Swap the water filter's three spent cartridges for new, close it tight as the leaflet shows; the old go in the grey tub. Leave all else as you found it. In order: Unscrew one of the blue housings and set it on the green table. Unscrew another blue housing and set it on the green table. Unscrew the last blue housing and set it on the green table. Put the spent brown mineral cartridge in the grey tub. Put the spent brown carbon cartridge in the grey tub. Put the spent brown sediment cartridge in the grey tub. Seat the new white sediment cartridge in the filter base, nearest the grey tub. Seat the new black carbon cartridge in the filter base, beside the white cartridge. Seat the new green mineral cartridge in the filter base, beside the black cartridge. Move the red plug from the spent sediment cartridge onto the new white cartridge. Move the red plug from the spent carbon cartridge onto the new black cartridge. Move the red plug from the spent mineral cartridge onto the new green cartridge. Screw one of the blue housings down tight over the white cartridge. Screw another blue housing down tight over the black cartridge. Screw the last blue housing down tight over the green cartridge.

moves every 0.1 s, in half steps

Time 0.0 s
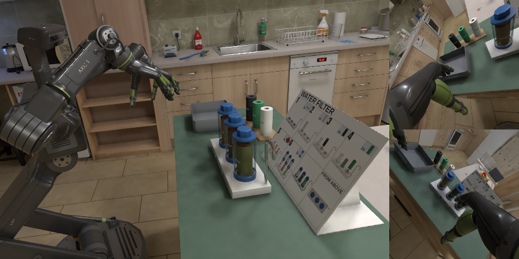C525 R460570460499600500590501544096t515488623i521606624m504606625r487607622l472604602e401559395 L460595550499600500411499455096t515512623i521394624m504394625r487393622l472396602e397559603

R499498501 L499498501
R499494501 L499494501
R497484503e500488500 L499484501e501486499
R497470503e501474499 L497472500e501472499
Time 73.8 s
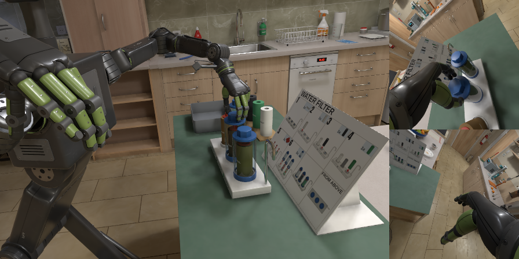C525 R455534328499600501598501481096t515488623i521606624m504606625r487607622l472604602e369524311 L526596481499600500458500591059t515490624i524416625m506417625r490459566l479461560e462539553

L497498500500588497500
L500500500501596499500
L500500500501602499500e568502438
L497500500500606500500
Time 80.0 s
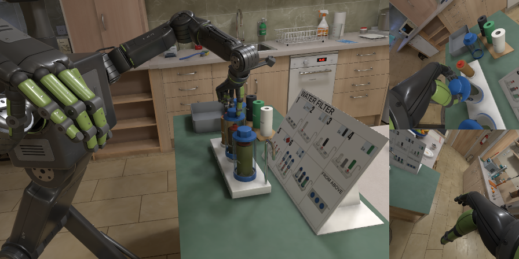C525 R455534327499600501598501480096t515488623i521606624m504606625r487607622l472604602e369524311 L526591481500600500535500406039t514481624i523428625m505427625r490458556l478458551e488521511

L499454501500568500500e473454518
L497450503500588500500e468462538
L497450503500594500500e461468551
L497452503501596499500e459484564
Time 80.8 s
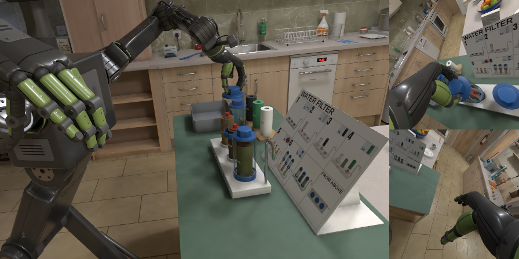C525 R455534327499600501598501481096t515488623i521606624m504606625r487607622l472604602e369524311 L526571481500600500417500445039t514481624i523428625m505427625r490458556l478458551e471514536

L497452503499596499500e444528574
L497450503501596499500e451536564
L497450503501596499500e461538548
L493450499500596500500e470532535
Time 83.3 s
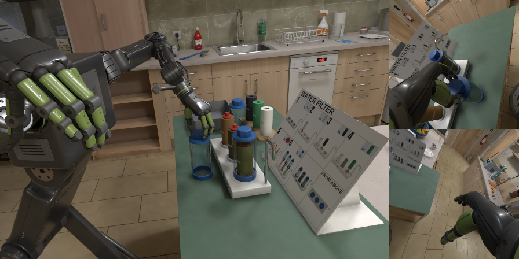C525 R455534327499600501598501481096t515488623i521606624m504606625r487607622l472604602e369524311 L494606470500600500422500562039t514481624i523428625m505427625r490458556l478458551e455542558

L500500500
L501500501
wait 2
L501500501
hold
L501502501t501478495i499511497m501510497
Lt500492499i500504499m500504499
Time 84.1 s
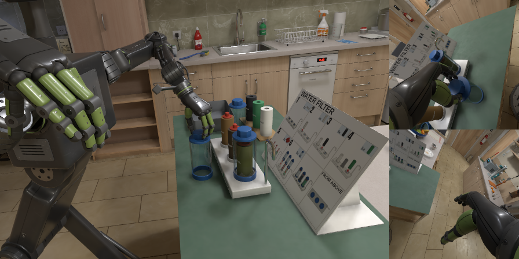C525 R455534327499600501598501481096t515488623i521606624m504606625r487607622l472604602e369524311 L494606470500600500421499562039t514481624i523428625m505427625r490457556l478458551e455542558

Lt500501500i500499500m500499500
Lt500503500i500497500m499497500
L500500503500498500500t500504500i499495500m500495500e499510501
Lt500509500i500489500m500489500r500501502l500500503
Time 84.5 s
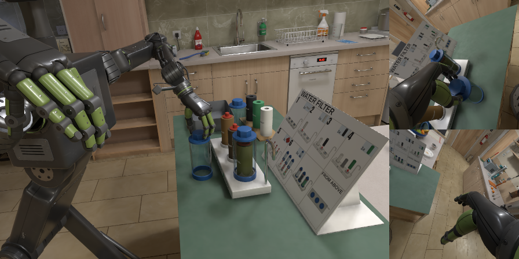C525 R455534327499600501598501480096t515488623i521606624m504606625r487607622l472604602e369524311 L494606470499600501421499561047t514485624i523424625m505423625r490457556l478458551e455542558

L500498500t501507500i500491500m501492500r500502506l500501503
L499486499t501504500r500501504l501502506
L500470500t501500500i500499500l500501504
L500446500500502500500r500500502l500500503
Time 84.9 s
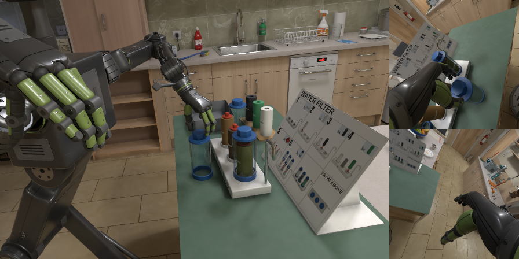C525 R455534327499600501598501481096t515488623i521606624m504606625r487607622l472604602e369524311 L494602470500600500421499561059t515491624i524416625m506416625r490459561l478460557e455542558

L501428499500510500500l500500502
L516428493500536500500r500500502
L531442486500564500500r500500502
L540464480500576500500r500500502l501500501
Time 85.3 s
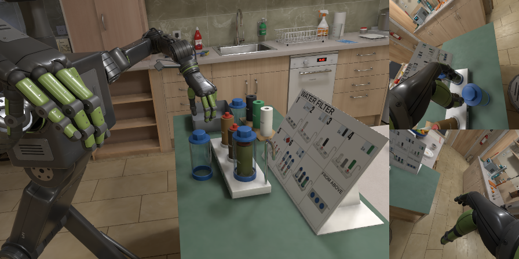C525 R455534327499600501598501480096t515488623i521606624m504606625r487607622l472604602e369524311 L498589468499600501439499580059t515490625i524417625m506416625r490459563l478460558e454538558

L542482480500578500500r500500502
L542492480500578500500e555484462
L542494480499582499500r500501501l500501501e563486450
L541494479499586499500r500501501
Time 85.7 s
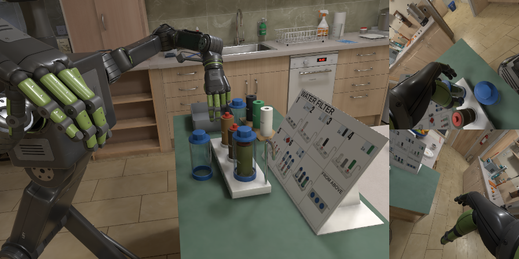C525 R455534327499600501598501481096t515488623i521606624m504606625r487607622l472604602e369524311 L508587463499600501503499600059t515490625i524417625m506416625r490459565l479461559e467535549

L542494477499588499500
L542492477499588499500
L544492479500588497500e575498399
L544494479501588499500e567494387
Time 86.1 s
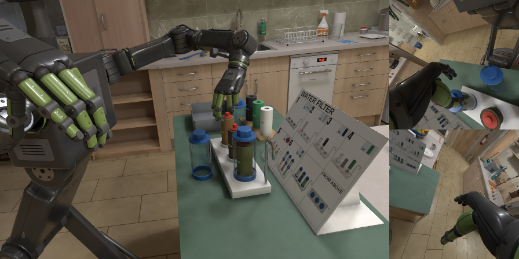C525 R455534327499600501598501480096t515488623i521606624m504606625r487607622l472604602e369524311 L518585458500600500565500576059t515490625i524417625m506416625r490460566l478461560e483536531

L544494479501588499500
L541494479501586499500e548500373
L541494481501584499500e535496368
L534494486501570499500e521496385
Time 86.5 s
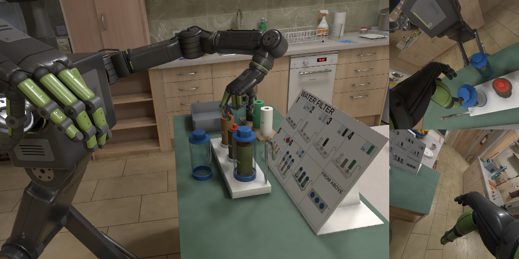C525 R455534327499600501598501480096t515488623i521606624m504606625r487607622l472604602e369524311 L527584453499600499597502522059t515490625i524417625m506416625r490460566l478461560e494536503

L523496491503550497500e508488415
L513496499501528496500e501482450
Le500488480
hold
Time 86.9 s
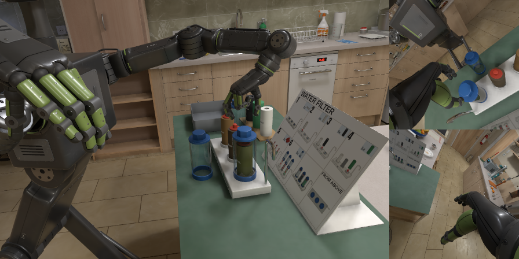C525 R455534327499600501598501481096t515488623i521606624m504606625r487607622l472604602e369524311 L530584452500600500600500505059t515490625i524417625m506416625r490460566l478461560e495533492

hold
L500500503
hold
L499502501
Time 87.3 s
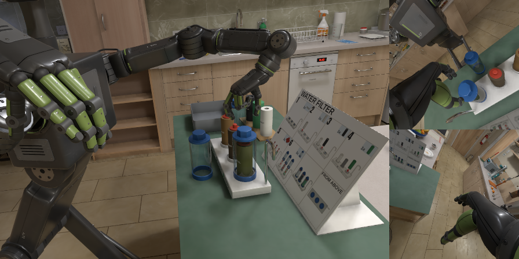C525 R455534327499600501598501480096t515488623i521606624m504606625r487607622l472604602e369524311 L530584452500600500600500505059t515490625i524417625m506416625r490460566l478461560e495533491

L499514504
L497528506
L499544507
L499550507
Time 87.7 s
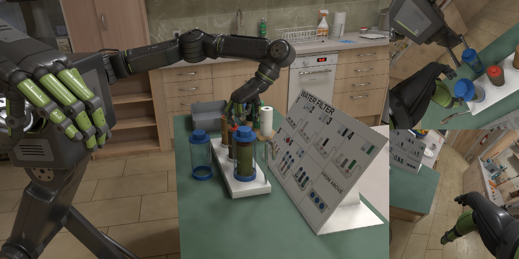C525 R455534327499600501598501481096t515488623i521606624m504606625r487607622l472604602e369524311 L530592452500600500600500505059t515490625i524417625m506416625r490460566l478461560e496537492

L499544504
L499532501501500499500
L496516501
hold
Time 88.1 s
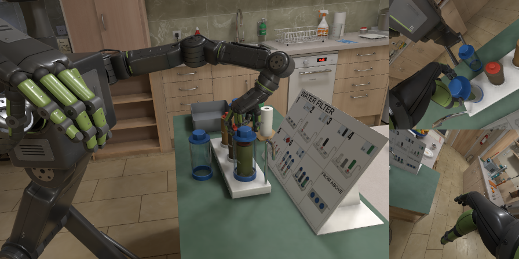C525 R455534327499600501598501480096t515488623i521606624m504606625r487607622l472604602e369524311 L530598452500600501600500505059t515490625i524417625m506416625r490460566l478461560e496540493

hold
L500496503
Le500492492
hold
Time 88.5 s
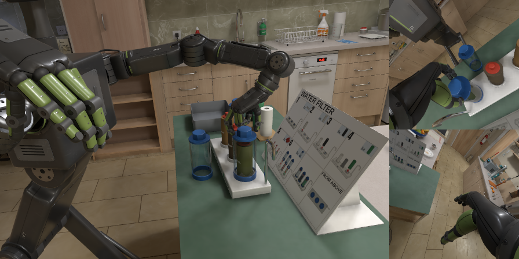C525 R455534327499600501598501481096t515488623i521606624m504606625r487607622l472604602e369524311 L530598452500600501600500505059t515490625i524417625m506416625r490460566l478461560e496540492

hold
hold
L497498503
Lt500499500i500501500m500501500
Lt500495500i500505500m500505500
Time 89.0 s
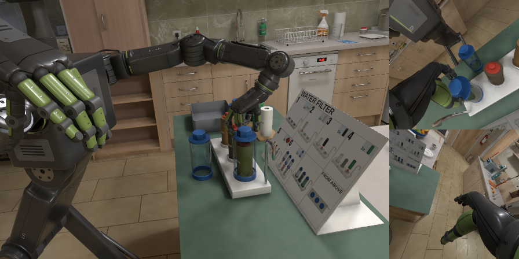C525 R455534327499600501598501481096t515488623i521606624m504606625r487607622l472604602e369524311 L530598452500600501600500505058t515490625i524417625m506417625r490460566l478461560e496539492

L497498503499500501500
Lt500495500i500505500m500505500
L497498503497498500500t500496500i500505500m500505500
Lt500496500i500505500m500505500
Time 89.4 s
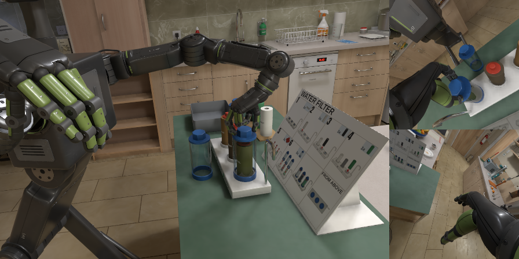C525 R455534327499600501598501480096t515488623i521606624m504606625r487607622l472604602e369524311 L530598452500600499600500506046t515484625i524424625m506423625r490460566l478461560e496540493

L499498504500498500500t500496500i500505500m500505500
Lt500501500i500505500m500505500
Li500505500m500501500
L497498503500484500500t501493499i500502500m500503499
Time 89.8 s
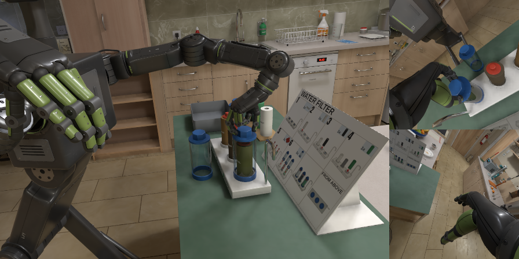C525 R455534327499600501598501480096t515488623i521606624m504606625r487607622l472604602e369524311 L529598452500600500600500508043t515485625i524428626m506426626r490460566l478461560e496540493

L500498503500462500500t501483497i499506498m500507497r500500498l501499498
L500498503500436500500t502474494i499510497m500512496r500500497
L499498501499414499500i498512497m499513496l501500497e486492582
Re497496503 L497496500497402500500t508476495i498513498m499515496r500500497l501500497
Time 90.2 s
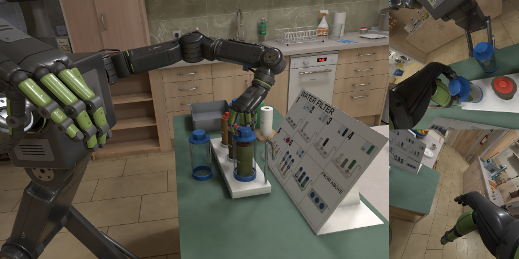C525 R455534327499600501598501481096t515488623i521606624m504606625r487607622l472604602e369524311 L529598453500600501582500557038t508481623i525429625m507426625r490460563l479461557e494539505

L499496499497396500500t511477495r500500497e468480598
L500496500497396500500t512476495l500500498
L500496503499396501500t507475495i498513497r500500497l500500498
L499496504499400501500e455464571
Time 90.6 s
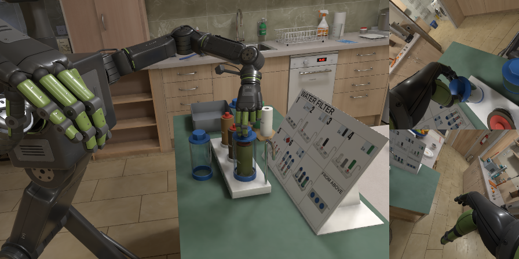C525 R455534327499600501598501480096t515488623i521606624m504606625r487607622l472604602e369523311 L530598452500600501528500596039t516482624i525428626m506427625r490460560l479461555e487535525

L499498504499404499500t503475494r500499497l500499498
L497498503499412499500
L497498503499426499500e472430503
L497498503500436500500r500499499l500499498
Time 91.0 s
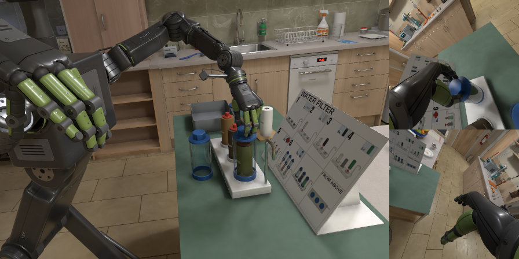C525 R455534327499600501598501480096t515488623i521606624m504606625r487607622l472604602e369523311 L530598452500600500458500591039t516481624i525428626m506427626r490459557l479460553e479523531

L497498503500440500500
L496498504500448500500e487436462
L496498504500456500500r499499499l500499499e494474483
L496500504500460500500e499490490
